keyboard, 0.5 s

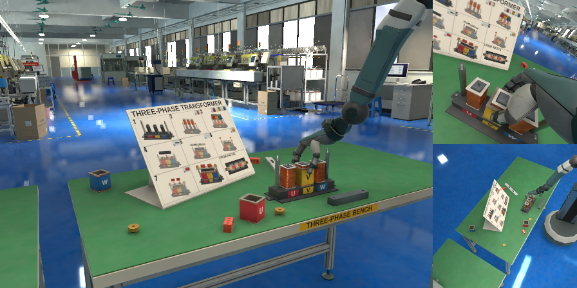R 273 331 1077, -33 93 -16, -44 0 90, 49, tips 15 12 125, 21 76 125, 4 77 125. Base. Camera 416, 0 23 97, 100 1 0

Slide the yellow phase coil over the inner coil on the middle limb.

> a1 r15 s1 z26 thumb -1 -31 2 index 0 27 2 middle 0 22 2
